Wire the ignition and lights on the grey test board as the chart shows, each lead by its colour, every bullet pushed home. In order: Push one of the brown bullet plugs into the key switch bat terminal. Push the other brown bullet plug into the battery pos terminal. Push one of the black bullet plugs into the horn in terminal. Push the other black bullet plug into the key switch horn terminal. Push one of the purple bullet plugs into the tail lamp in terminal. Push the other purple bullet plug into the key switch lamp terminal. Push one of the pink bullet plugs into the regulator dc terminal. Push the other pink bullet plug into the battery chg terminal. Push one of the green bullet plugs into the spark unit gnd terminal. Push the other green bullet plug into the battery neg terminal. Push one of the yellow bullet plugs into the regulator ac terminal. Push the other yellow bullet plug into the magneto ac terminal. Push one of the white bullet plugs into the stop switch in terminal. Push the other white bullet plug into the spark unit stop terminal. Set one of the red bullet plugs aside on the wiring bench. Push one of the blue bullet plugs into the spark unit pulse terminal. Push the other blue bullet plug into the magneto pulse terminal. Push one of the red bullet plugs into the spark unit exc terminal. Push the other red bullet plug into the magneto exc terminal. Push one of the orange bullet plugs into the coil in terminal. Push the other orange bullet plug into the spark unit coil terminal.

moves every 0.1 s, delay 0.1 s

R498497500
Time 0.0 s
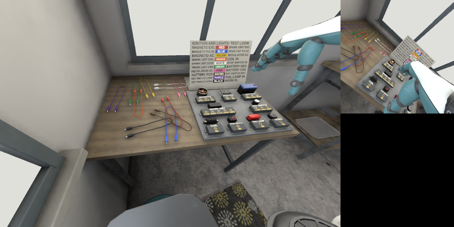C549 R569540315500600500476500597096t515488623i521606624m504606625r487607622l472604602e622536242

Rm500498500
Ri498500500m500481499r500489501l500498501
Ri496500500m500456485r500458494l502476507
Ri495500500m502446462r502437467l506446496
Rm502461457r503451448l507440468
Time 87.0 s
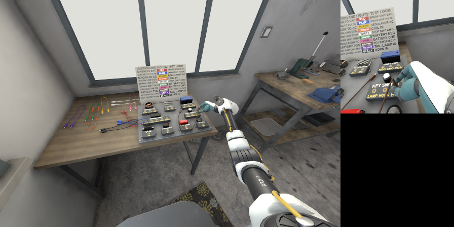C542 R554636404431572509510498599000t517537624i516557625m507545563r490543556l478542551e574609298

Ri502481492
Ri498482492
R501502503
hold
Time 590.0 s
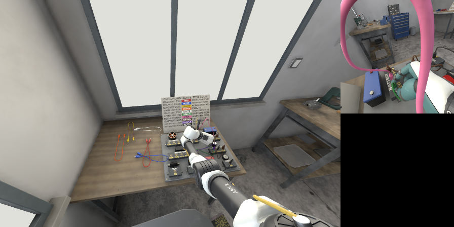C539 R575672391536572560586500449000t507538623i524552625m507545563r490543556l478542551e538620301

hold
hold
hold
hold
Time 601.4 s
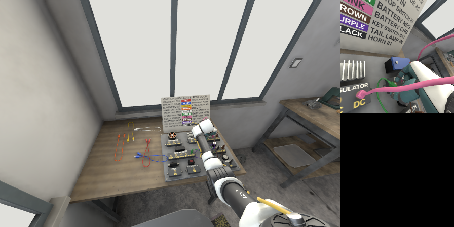C539 R573674391510599493556501583013t515527625i516567625m507543574r490540566l478539559e551624295

hold
hold
Ri499500500
hold
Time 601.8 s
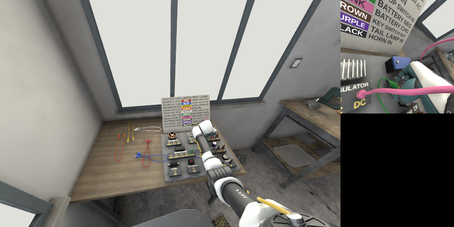C539 R573675391510599493556500583013t515527625i516566625m507543574r490540566l478539559e551624295

hold
hold
Rt500506499i501495500
Rt500507499
R501503502i501494500
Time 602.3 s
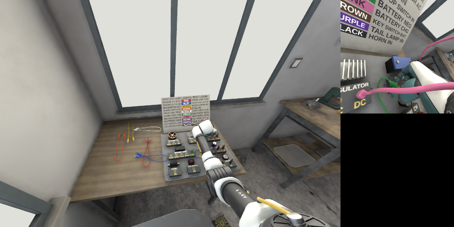C539 R573675391510599493556500583009t515530624i515564626m507543574r490540566l478539559e551624295

Rt499504500i500495500
Ri500495500
Rt500503501i501494500
Rt501500500i500497499
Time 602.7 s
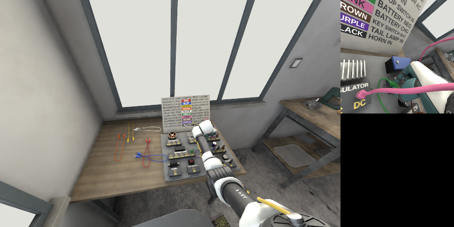C539 R573675391510599493556500583003t515534624i515560626m507543574r490540566l478539559e551624296

Rt501507498i501491497m500500499r500500499
Rt501513496i502486496m500500497r500500497l501500497
Rt501516495i503484495
Rm500500497r500500497
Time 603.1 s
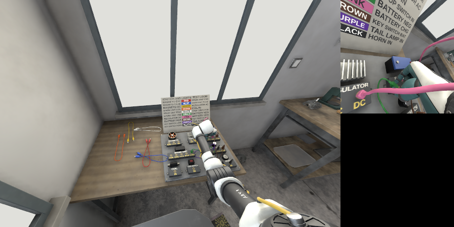C539 R573675391510599493556500583000t515535625i516557626m507543572r490540564l479539558e551624295

R500503502m500500497r500500497l501500498
Rm500500497l501500498
Rm500500497r500500497l500500498
hold
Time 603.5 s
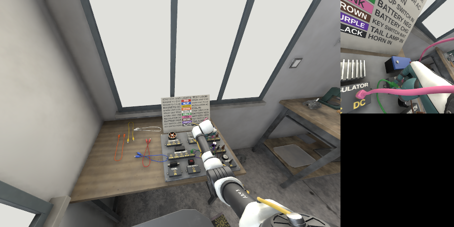C539 R573674391510599493556500583000t514535625i517556626m507544568r490540561l479539555e551624296

Rm500500497r500501497l500500498
R500502502
R500501502m500500497r500501498l500501498
R499498501500499500500
R498495498500497500500
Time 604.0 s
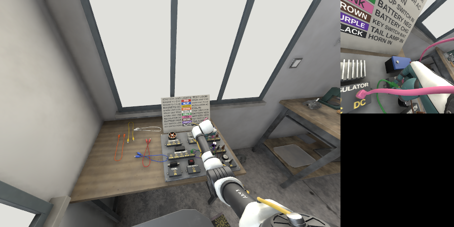C539 R573674391510599493556501583000t514535625i517556626m507544565r490541558l479540552e551624296

R496492494500494500500m500501499r499501499l500501499
R493491490500490500500
R490493486500485500500
R487495483500478500500
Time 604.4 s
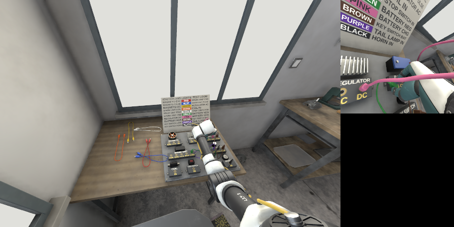C539 R571671388510599494550500587001t514535625i517556626m507544563r490542556l478541551e553627291

R487499482500472500500
R488502484500466500500
R490505486499463500500
R492508489499464501500
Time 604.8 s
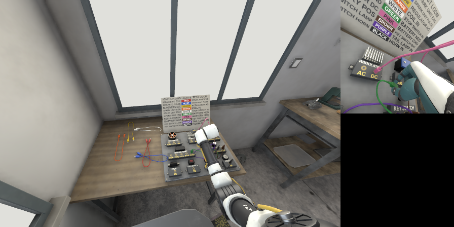C539 R565670381513599498516500599001t514535625i517556626m507545563r490542556l478541551e559632280

R495510492499469501500
R497513495500476501500
R498513498500484501500
R499513499500491501500
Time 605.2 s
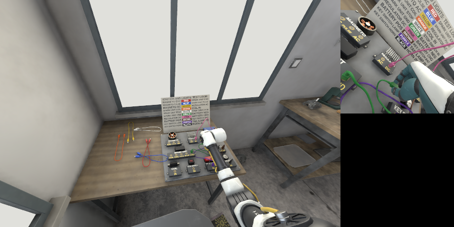C539 R562673377512599503473500596001t514535625i517556626m507545563r490542556l478541551e567632276

R500510501
R501509502
R501506502
hold
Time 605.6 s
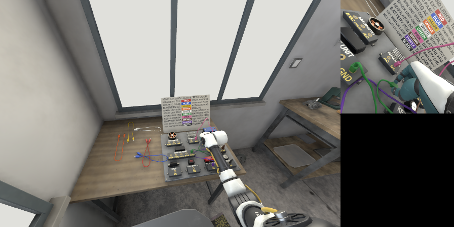C539 R562677376511599504466500594001t514535625i517556626m507545563r490542556l478541551e568632275

hold
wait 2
R501503502
R501505502
R500508502
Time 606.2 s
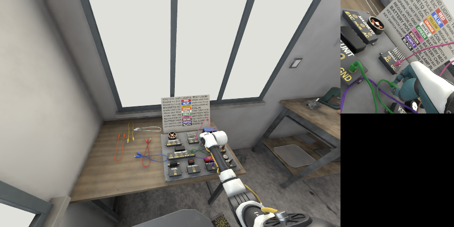C539 R562677377511599504466500594001t514535625i517556626m507545563r490542556l478541551e568632275

R500509501
R501508501
R501506502
hold
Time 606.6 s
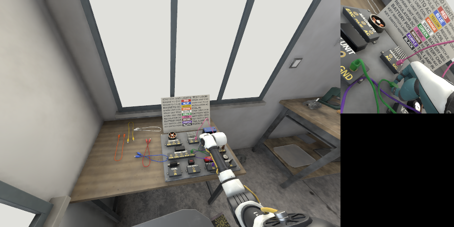C539 R562680377511599504466500594001t514535625i517556626m507545563r490542556l478541551e567632275

hold
hold
R500503501500500499500t501508498i501493498
R500502501500500498500t500501500i500500501
R499500501502500494500t500498500i500502500
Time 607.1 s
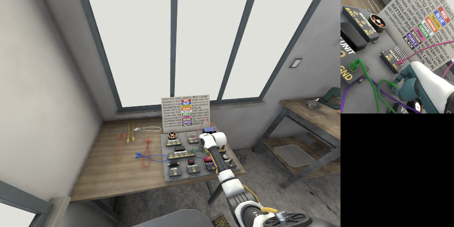C539 R562680377512599505466500594001t514534625i517557626m507545563r490542556l478541551e567632275

R498499500503500489500t500496500i500504499
R496497500506500483500t500491500i499509498m500499503r500499502l500499501
R495496499508500479500t501493499i499509497m500500506l501497503
R495497499509499477500t501498499i498506499m500498505r500499506l501498505
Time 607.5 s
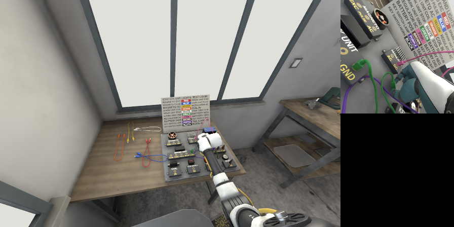C539 R561678376529595510466500594011t514528625i517563626m507544565r490541557l478541552e562634273

R495498499508499478500t501501500i499501500m499500506r500499504
R496499500506500483500m499500505
R498500501504500488500r500500502l500500502
R500501501i500499500m500500502
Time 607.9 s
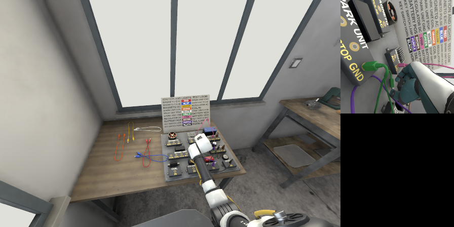C539 R560677376552583519466500594012t515528624i515567625m506543572r490540562l479539556e551638268

R500502501501500498500r500500502l500500502
Rm500500501r500500502l501500502
Rr500500502
Rr500500502
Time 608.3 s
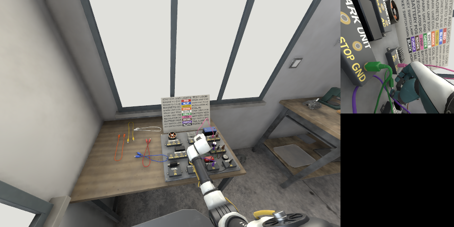C539 R560677376555581520466500594012t515528625i515566625m506543574r490540565l479539559e549638268

hold
R501501502t500501500
R501500503499503502500t500506499i500495499r500500499
R501500503498507504500t500502500i500498500r501500500
R501499505497514508500t500507498i500494498m500500499r500500499
R500498506497519512500t500498500i500501500m500501500r500500501
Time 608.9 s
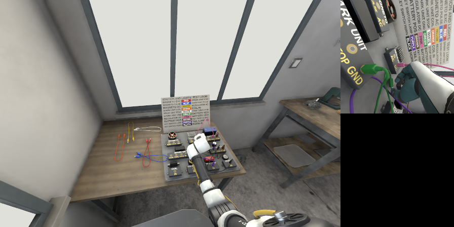C539 R560676376553583515472501596007t515531624i516563625m506543574r491540566l479539559e549638269

R500497507498524515500m500500501
R501499506499525516500m500500501
R502500506500525516500
R502501506500523514500
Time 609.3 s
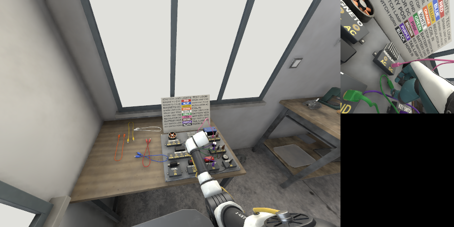C539 R560676377537593499503500600009t515530624i516564625m506543574r490540566l479539559e548636276

R501501505501518511500
R501502503501512507500
hold
hold
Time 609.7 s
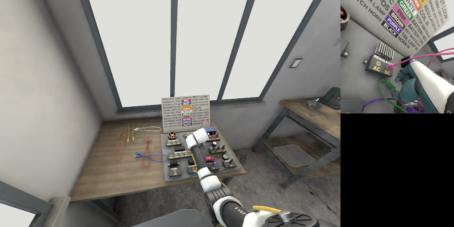C539 R560676378524597493525500597009t515530624i516564625m506543574r490540566l479539559e548634280

R500502502
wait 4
R500501501
hold
hold
hold
R501503502
R501505502
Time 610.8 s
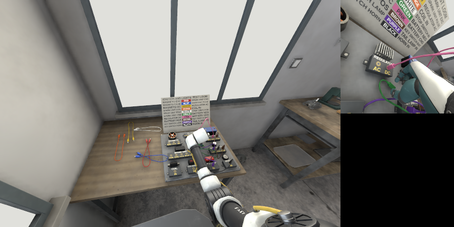C539 R559676378524597494526500597009t515530624i516564625m506543574r490540566l479539559e547634280

R502507502500499501500
R502509502
R502510502500499500500
R501509502
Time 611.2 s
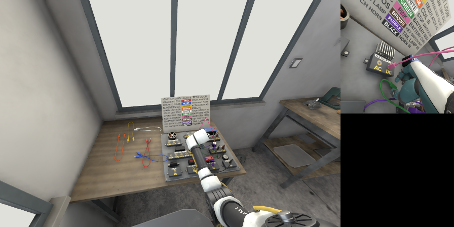C539 R560678378523597494525500597009t515530624i516564625m506543574r490540566l479539559e548634280

R500507502
R500505502
hold
R501502502
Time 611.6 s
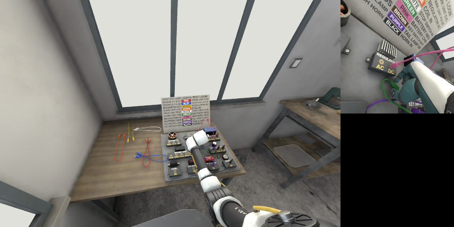C539 R560680378523597494524500597009t515530624i516564625m506543574r490540566l479539559e548634280

Rt500506499i500496499m500500499r500500499
Rt501513497i501489497m500500497r500500497l500501498
Rt501513496i501489497l501500497
Rt501506498i501495499m500500497r500500497l501500497
Rm500500497r500500497l501500497
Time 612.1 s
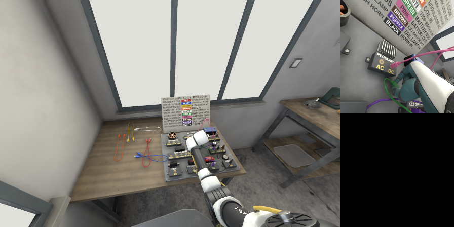C539 R560680378523597494524500597000t515536623i516559624m506543572r490540564l479539557e548634280

Rt500503500m500500497r500500497
Rm500500497r500500497l500500498
Rt500504499m500500497r500500497l500500498
Rt501506499i500495499m500500497l500500498
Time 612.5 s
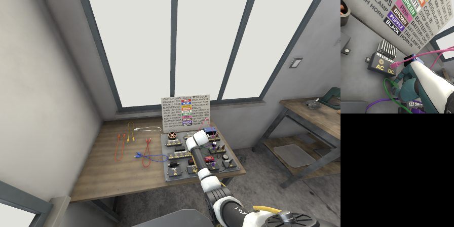C539 R560680378523597494524500597001t515535623i516559624m506543568r491540561l479539554e548634280

Rm500500497r500501498l500501498
Ri501494498m500500497
Rt501507498i501493498m500501498r499501498l500501499
R501502501i501492498l500501499
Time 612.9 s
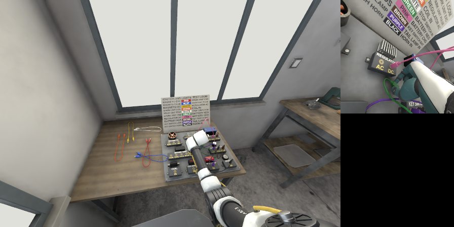C539 R560680378523597494524500597000t515536624i516559625m506544564r491541558l479540552e548634280

R503502501499499499500m500501499r499501499
R506502501499498497500
R509502500499498495500
R509502500498498494500t501508498r500502499l500501500
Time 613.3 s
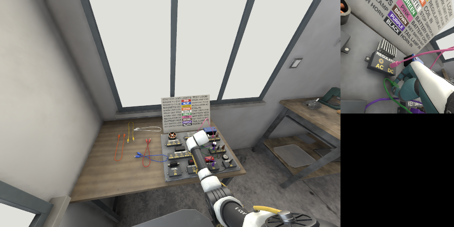C539 R561680378525597494523500597001t515536624i516559625m507545563r490541557l478541551e548634280

R509502500498498492500
R507503501498498490500
R504503501498498487500
R502503501497499486500
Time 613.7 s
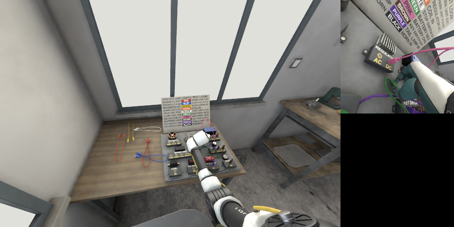C539 R564680378535593492521500598001t515536624i516559625m507545563r490543556l478542551e547634280

R501503501497499485500
R502504502497500485500
R501504502497499486500
R502503502498499489500
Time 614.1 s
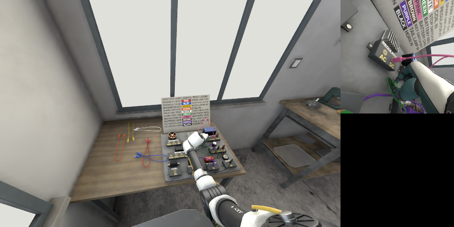C539 R566680377553584489519500598000t515537624i516559625m507545563r490543556l478542551e543633282

R501503502498499492500
R502503502499500495500
R501502501
R501502501
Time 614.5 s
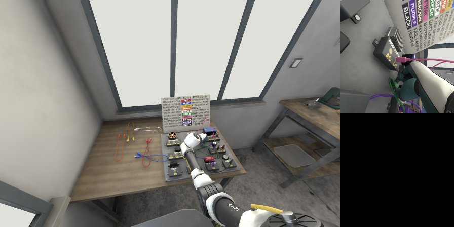C539 R566681377563577488519501598000t515537624i516559625m507545563r490543556l478542551e540632283

hold
hold
hold
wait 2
R502502502
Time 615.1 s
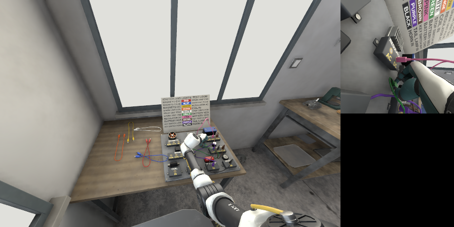C539 R566681377563577488519500598000t515537624i516559625m507545563r490543556l478542551e540632283

hold
hold
hold
R501501501500500501500t501510497i502489497
R502499501500501502500t501515495i502485495
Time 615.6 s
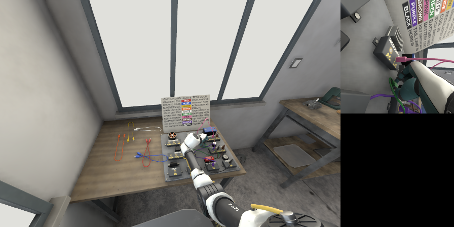C539 R566681377563577488519500598000t515537624i516559625m507545563r490543556l478542551e540632283

R503496501501502504500i503484494
R504493502502503507500t502516494
R504487501503507512500
R504481500504511517500
